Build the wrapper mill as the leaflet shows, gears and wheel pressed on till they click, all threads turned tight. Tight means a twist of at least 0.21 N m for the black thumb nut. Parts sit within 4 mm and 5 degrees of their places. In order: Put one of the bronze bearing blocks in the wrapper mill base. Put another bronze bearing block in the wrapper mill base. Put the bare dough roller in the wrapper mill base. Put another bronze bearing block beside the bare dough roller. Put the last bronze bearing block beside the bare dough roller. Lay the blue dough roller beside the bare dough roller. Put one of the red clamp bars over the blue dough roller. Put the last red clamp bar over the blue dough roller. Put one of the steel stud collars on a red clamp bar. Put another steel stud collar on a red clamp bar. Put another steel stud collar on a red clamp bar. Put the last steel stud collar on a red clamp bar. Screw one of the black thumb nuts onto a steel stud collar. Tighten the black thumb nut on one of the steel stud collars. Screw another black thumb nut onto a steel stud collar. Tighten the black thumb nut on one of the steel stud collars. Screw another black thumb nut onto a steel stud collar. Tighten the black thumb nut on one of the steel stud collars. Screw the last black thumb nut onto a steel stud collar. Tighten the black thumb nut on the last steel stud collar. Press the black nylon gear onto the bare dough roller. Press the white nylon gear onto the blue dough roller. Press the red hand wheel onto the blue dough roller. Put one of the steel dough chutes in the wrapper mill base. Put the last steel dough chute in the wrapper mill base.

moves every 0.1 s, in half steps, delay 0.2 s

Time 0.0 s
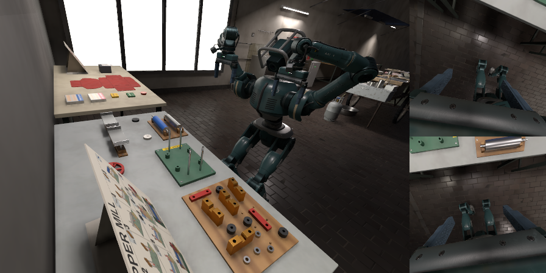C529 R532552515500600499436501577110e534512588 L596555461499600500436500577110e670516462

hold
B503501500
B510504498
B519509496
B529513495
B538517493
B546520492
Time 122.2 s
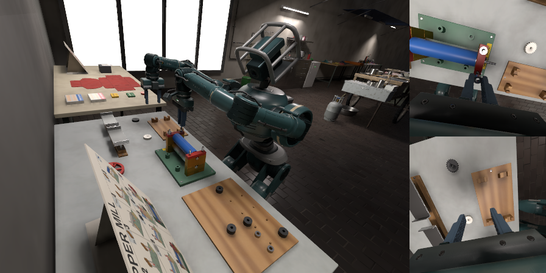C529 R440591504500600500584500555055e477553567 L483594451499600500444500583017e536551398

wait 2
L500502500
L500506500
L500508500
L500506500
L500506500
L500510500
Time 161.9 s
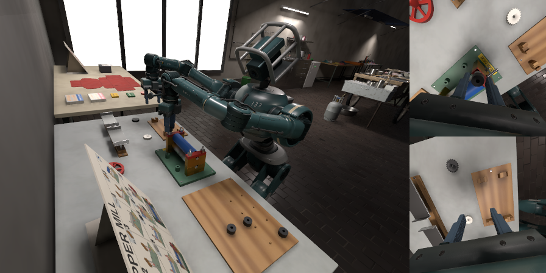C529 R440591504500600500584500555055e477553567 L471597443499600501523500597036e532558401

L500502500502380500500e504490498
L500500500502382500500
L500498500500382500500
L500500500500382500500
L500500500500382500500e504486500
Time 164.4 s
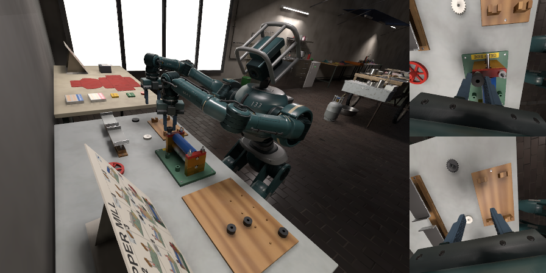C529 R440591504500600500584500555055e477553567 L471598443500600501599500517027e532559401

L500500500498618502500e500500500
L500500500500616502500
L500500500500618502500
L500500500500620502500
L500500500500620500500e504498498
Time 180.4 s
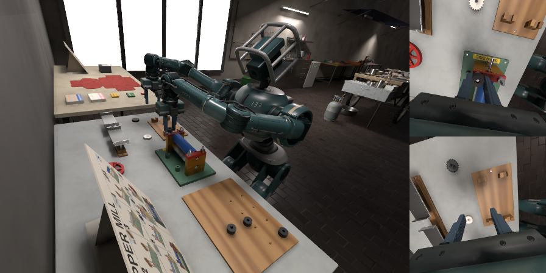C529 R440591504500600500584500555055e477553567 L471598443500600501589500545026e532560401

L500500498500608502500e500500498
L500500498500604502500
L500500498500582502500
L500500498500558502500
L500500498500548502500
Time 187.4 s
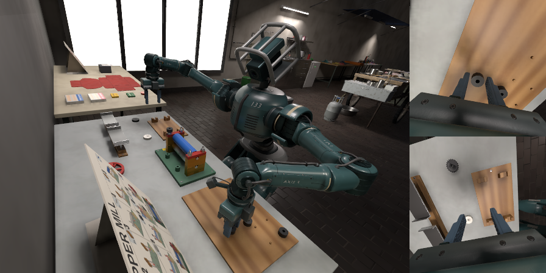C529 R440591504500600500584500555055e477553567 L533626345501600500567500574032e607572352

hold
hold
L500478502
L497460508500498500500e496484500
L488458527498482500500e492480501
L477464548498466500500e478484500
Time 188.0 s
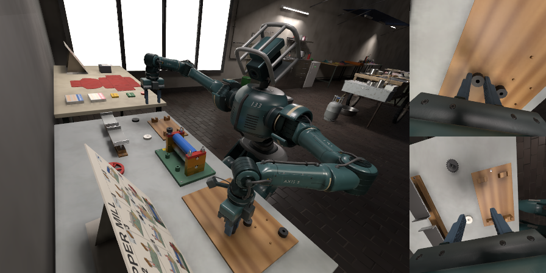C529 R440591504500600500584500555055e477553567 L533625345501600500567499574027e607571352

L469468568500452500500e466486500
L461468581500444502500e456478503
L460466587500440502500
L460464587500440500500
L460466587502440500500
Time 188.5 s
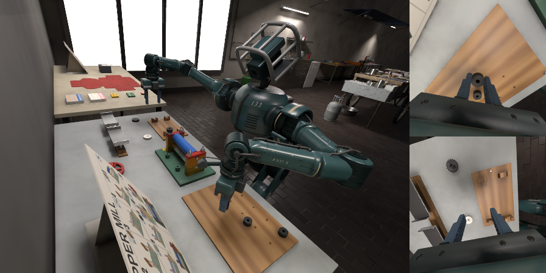C529 R440591504500600500584500555055e477553567 L526614360500600499538501593027e600566352

L458466589502438502500
L458466587500438502500
L460466587500440500500e436464525
L460466587500440500500e434460531
L460466585500440502500e436464534
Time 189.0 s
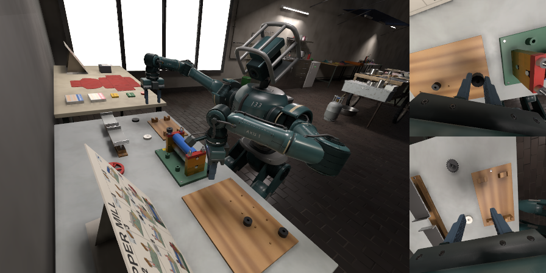C529 R440591504500600500584500555055e477553567 L515605384500600500481500598027e584560356

L458468587500440502500e435464541
L458472589502440502500
L460482589502438502500
L458492591500434500500
L456496591500434500500
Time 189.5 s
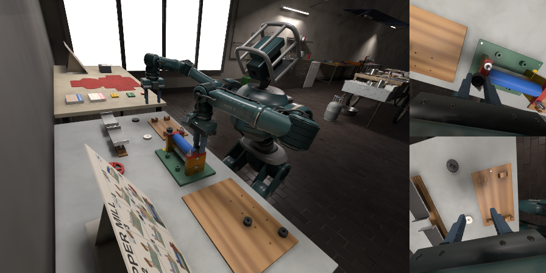C529 R440591504500600500584500555055e477552567 L504596408500600500432500573027e565549366

L456498593500434502500e441474568
L458496593500436502500e447474572
L458496591502438502500e451480576
L461498581502444502500
L467496570500450502500
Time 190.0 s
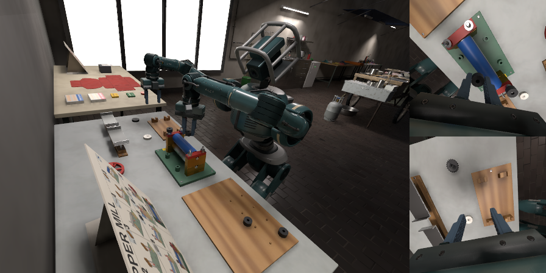C529 R440591504500600500584500555055e477552567 L492594434500600500402500519027e548543384

L476498552500464502500
L486498531500478500500
L493498515502488500500
hold
hold
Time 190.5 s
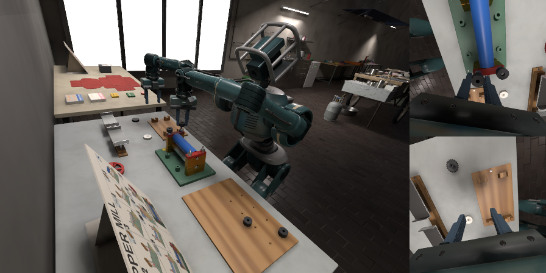C529 R440591504500600500584500555055e477553567 L484594451499600500402499479027e539540400

hold
hold
L500502498
L500506496
L500510496
L500510498
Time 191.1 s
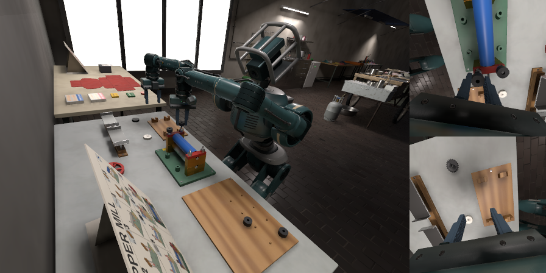C529 R440591504500600500584500555055e477553567 L483594451499600501403499477027e539541400

L500510500
L500512502
L500514500
L500512500
L500508500
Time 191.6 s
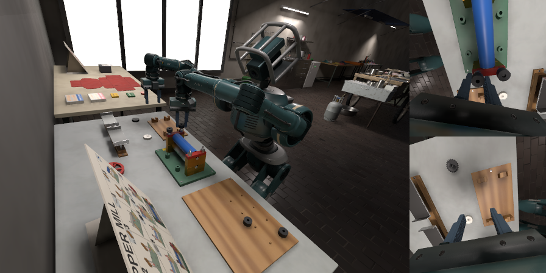C529 R440591504500600500584500555055e477553567 L483596451499600501403499477027e539542399

L500500500
hold
hold
hold
hold
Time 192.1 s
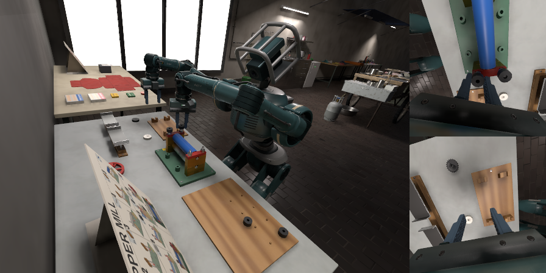C529 R440591504500600500584500555055e477553567 L483597451499600501403499477026e539542399

hold
L500500500500550500505
L500500500500600500500
L500500500500616500500e494520494
L500500500500618500500
L500500500500620502500
L500500500500618502500e496518494
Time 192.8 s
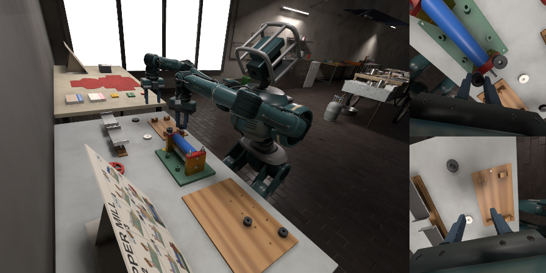C529 R440591504500600500584500555055e477553567 L483597451499600501411499546027e537546398

L500500500500616502500
L500500500500620502500
L500500500500618502500e496514498
L500500500500618502500
L500500500500616502500
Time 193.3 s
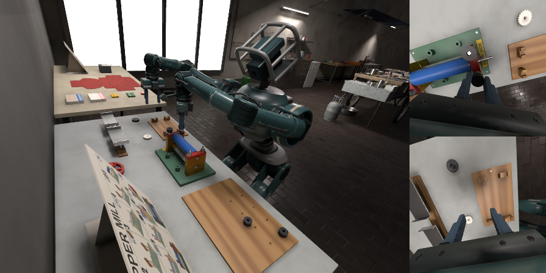C529 R440591504500600500584500555055e477553567 L483597451499600501504499600027e536552397

L500500500500618502500e496512498
L500500500500618502500
L500500500498618502500
L500500500498618502500
L500500500498620502500e498508500
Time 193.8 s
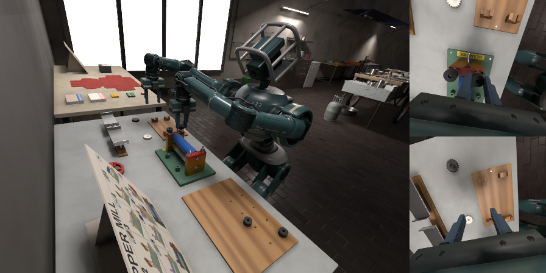C529 R440591504500600500584500555055e477553567 L483598451499600502591500541027e535556396

L500500500498616502500
L498500500498616502500
L498500500500620502500e498508500
L498500500500618502500
L498500500500618502500
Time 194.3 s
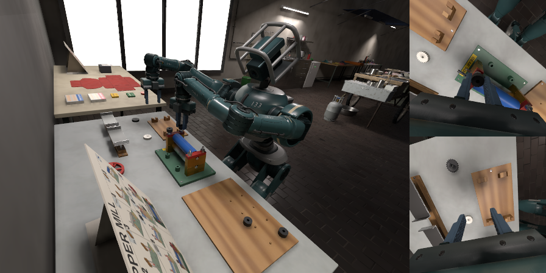C529 R440591504500600500584500555055e477553567 L484598451500600501576501435027e534559397

L498500500500618502500e502496498
L498500500500618502500e506480498
L498500500500610502500
L498500500500568502500
hold
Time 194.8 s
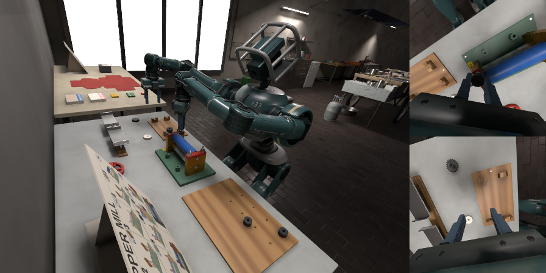C529 R440591504500600500584500555055e477553567 L484598451500600501475500403027e534559397

hold
hold
L498500500502450500510
L498500500502400500509e504488498
L500500500500384500500
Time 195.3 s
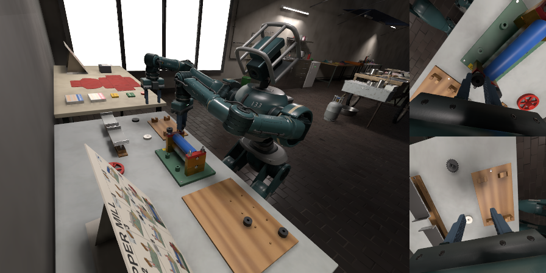C529 R440591504500600500584500555055e477553567 L484598451499600501461500408027e534559397

L502500500500382500500
L500500500500384498500e504486500
L500500500500380498500
L500500500500382500500
L500500500500384500500e506486500
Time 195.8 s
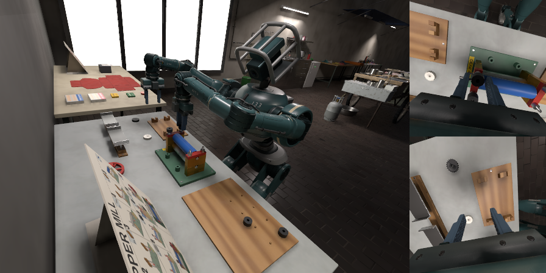C529 R440591504500600500584500555055e477553567 L483598451499600501565501424036e534556397

L500500500500382500500
L500500500502382500500e506482500
L500500500502380498500
L500500500500382498500
L500500500500382498500e506480504
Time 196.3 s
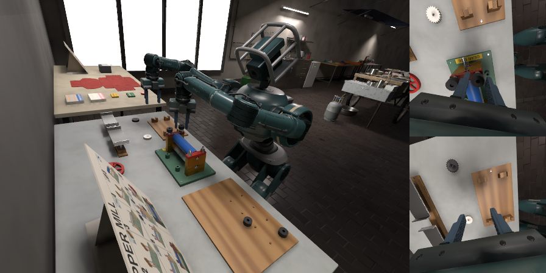C529 R440591504500600500584500555055e477553567 L483598451499600501597501525036e536552397

L500500500500384500500
L500500500500384500500
L500500500502382500500e506480504
L500500500502382500500
L502500500500382498500e509474507
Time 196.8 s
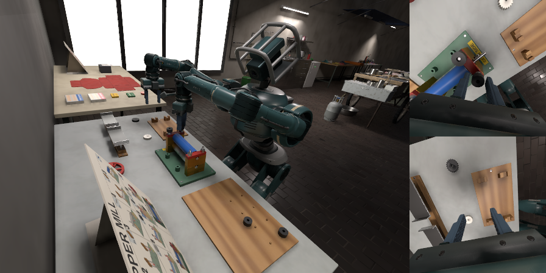C529 R440591504500600500584500555055e477553567 L483598451499600501520499598036e537548398

L500500500500382498500
L500498500500382500500
L500500500500382500500e509476509
L500500500502380500500
L500500500502382500500e511472513
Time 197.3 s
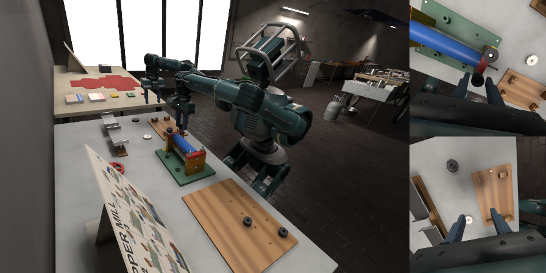C529 R440591504500600500584500555055e477553567 L483598451499600501420499560036e539541400

L500500498500400498487
L500500500500482500500
L500500502500570500500
L500500500500610500500e491524487
L500500500500618502500
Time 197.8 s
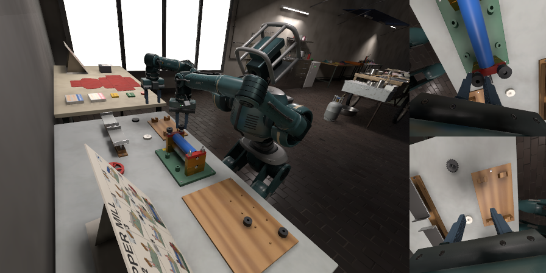C529 R440591504500600500584500555055e477553567 L483598451499600501400499504026e541536402

L500500500500620502496e491524489
L500500500500620500500
L500500500500618500500e493522492
L500500500500618500500
L500500500500618500500
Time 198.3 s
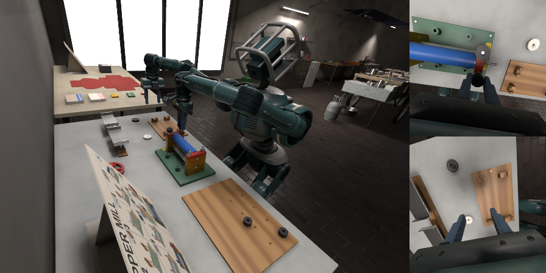C529 R440591504500600500584500555055e477553567 L483598451499600501459499591025e538543399

L500500500500616502500e494518494
L500500500500618502500
L500500500500618502500
L500500500500616502500e496514498
L500500498500616502500
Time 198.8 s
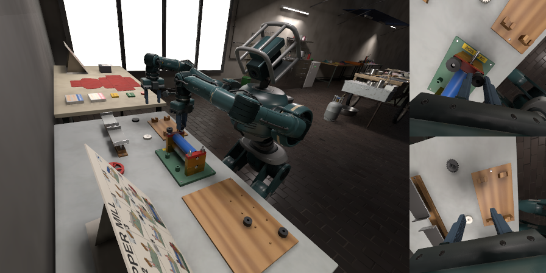C529 R440591504500600500584500555055e477552567 L483598451499600501565500576025e536549397

L500500498498620502500
L500500498498618502500e496512498
L500500498500616502500
L498500498500616502500
L498500498500618502500e498512498
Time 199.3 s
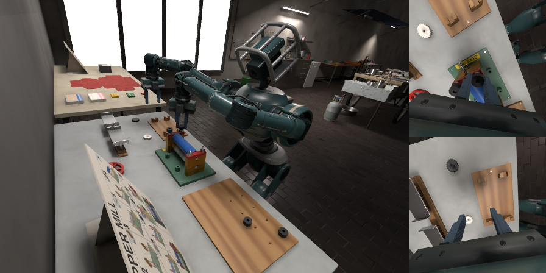C529 R440591504500600500584500555055e477553567 L484598451500600501597500475025e535554397

L498500498500618502500
L498500498500616502500
L498500500500616502500e500508498
L498500500500618502500
L498500500502610502500
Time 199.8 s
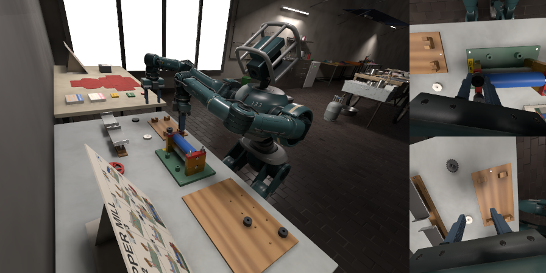C529 R440591504500600500584500555055e477553567 L484598451500600501520500402025e534558397

L498500500502570502500
hold
hold
hold
L498500500500450502511e504490498
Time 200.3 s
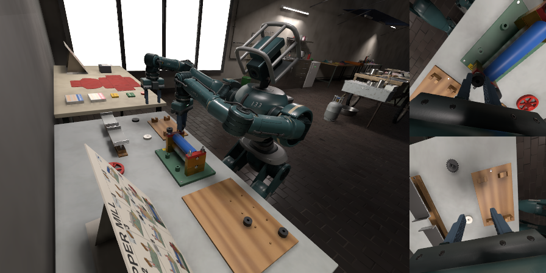C529 R440591504500600500584500555055e477553567 L484598451500600501457500410025e533560397

L498500500500400500500
L500500500502382500500
L500500502502382500500e504486498
L500500500500382500500
L500500500500382500500
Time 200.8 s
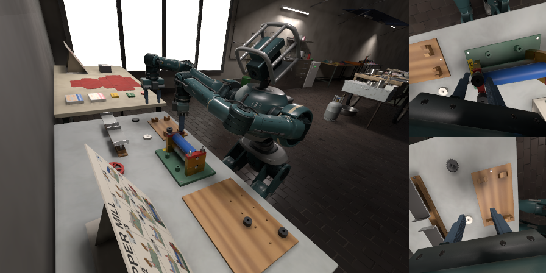C529 R440591504500600500584500555055e477553567 L483598451499600501526501403036e534558397

L500500500502382498500e504488500
L500500500502382498500
L500500500500380500500e504484502
L500500500500382500500
L500500500500384498500e506482502
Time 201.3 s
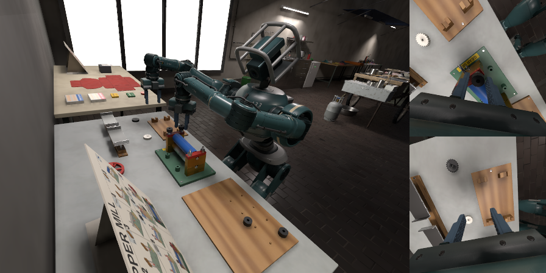C529 R440591504500600500584500555055e477553567 L483598451499600501598501483036e535555397

L500500500502382498500
L500500500500384500500e506480502
L500500500500382500500
L502500502500382498500e506480506
L500500500502382498500
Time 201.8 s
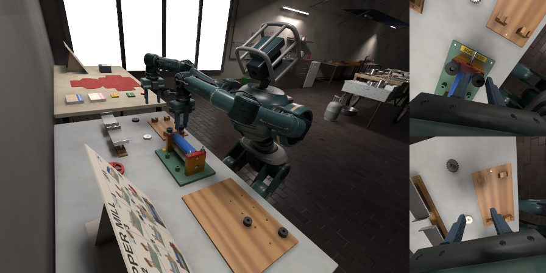C529 R440591504500600500584500555055e477552567 L483598451499600501559500581036e536550397

L500500500502382500500e508478503
L500500498500382500500
L500498500500382498500
L500500500500380498500e509474509
L500500500500380500500
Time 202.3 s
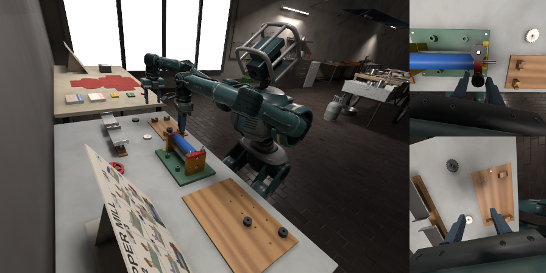C529 R440591504500600500584500555055e477553567 L483598451499600501453499588036e538544399

L500500500500384500500
L500500500500382500500e511474511
L500500500500398500486
L502500500500482500500
L500500500500572500500e497514490
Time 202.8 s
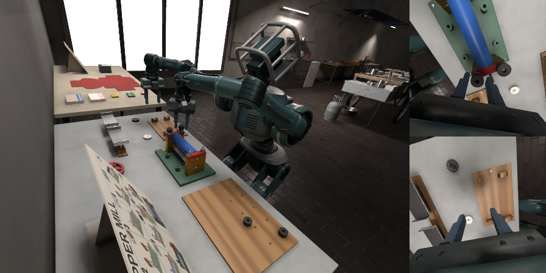C529 R440591504500600500584500555055e477553567 L483598451499600501400499497036e540537402

L500500500500610500500
L500500500500616500500
L500500500500618500494e493524488
L500500500500618502500
L500500500500616500500
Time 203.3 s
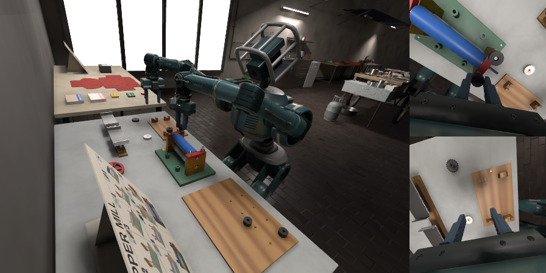C529 R440591504500600500584500555055e477553567 L483598451499600501423499563027e539541400

L500500500500618500500e495520492
L500500500500620502500
L500500500500618500500
L500500500500616500500e496518496
L500500500500618502500
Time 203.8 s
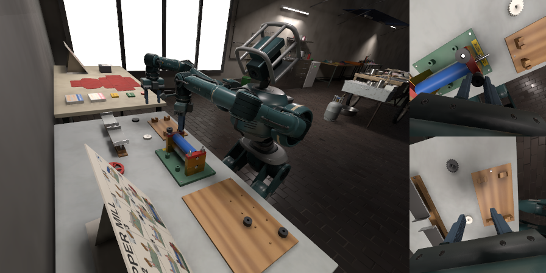C529 R440591504500600500584500555055e477553567 L483598451499600501524499597027e537547398

L500500500500618502500
L500500500500618502500e496514496
L500500500500618502500
L500500500500620502500
L500500500500618502500e498512498
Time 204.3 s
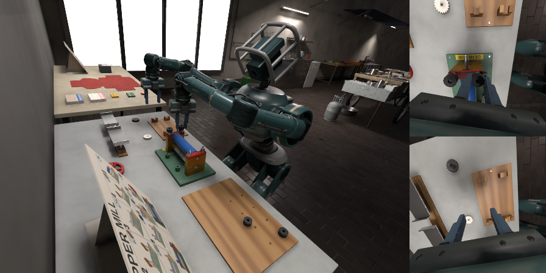C529 R440591504500600500584500555055e477553567 L483598451499600501598500522027e536552397

L498500500500618502500
L498500500500618502500
L498500500500618502500e498512498
L498500500500620504500
L498500500500618504500
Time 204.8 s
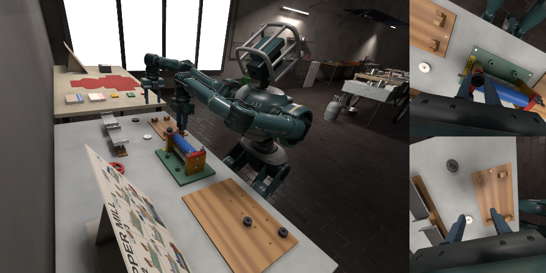C529 R440591504500600500584500555055e477553567 L484598451500600501562500422027e534557397

L498500500500618502500e500508498
L498500500500608502500
L498500500502568502500
L498500500502524500500
L498500500500504500500
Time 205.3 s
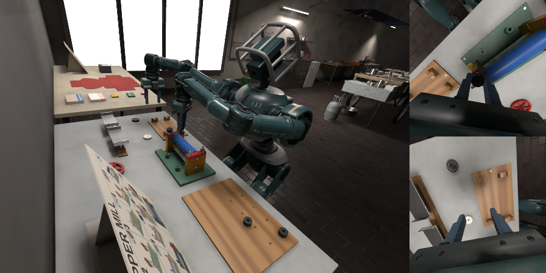C529 R440591504500600500584500555055e477553567 L484598451499600501463500407027e534560397

hold
L498500500500490500510
L498500500500448500509
L500500500502404500500e504486498
L502500500502384500500
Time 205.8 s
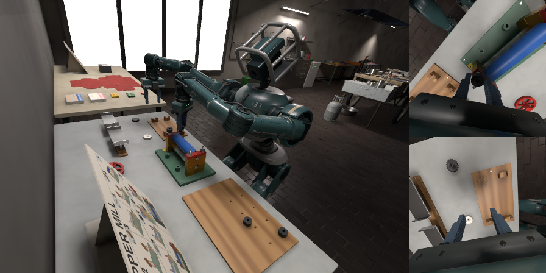C529 R440591504500600500584500555055e477553567 L483598451499600501465500406035e534560397

L502500500500382498500
L500500500500384498500e502488502
L500500500500382500500
L500500500500382500500e504484500
L500500500502382498500
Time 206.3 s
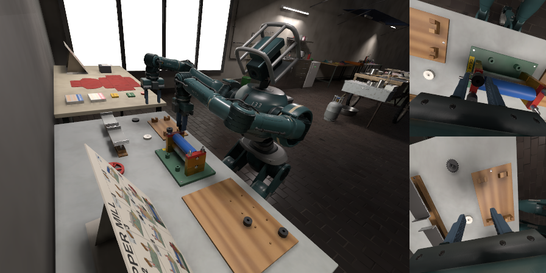C529 R440591504500600500584500555055e477553567 L483598451499600501567501425036e534557397

L500500500502382498500
L500500500500380500500e504480504
L500500500500382500500
L500500500500384500500
L500500500500382498500e504484504
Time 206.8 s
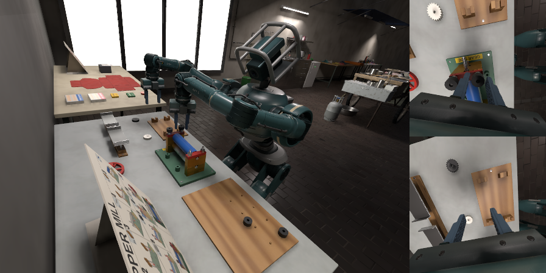C529 R440591504500600500584500555055e477553567 L483598451499600501596501529036e535553397

L500500500502382498500
L500500500502382500500e506478504
L500500500500382500500
L500498500500382498500
L500500500502382498500e506478506
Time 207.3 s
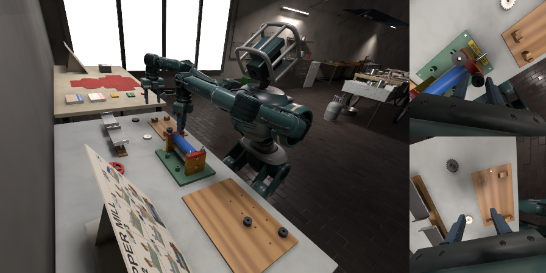C529 R440591504500600500584500555055e477553567 L483598451499600501516499599036e537548397

L500500500500382500500
L502500500500382500500
L500500500500382500500e509476509
L500500498500382500500
L500500500502382500500e509472513
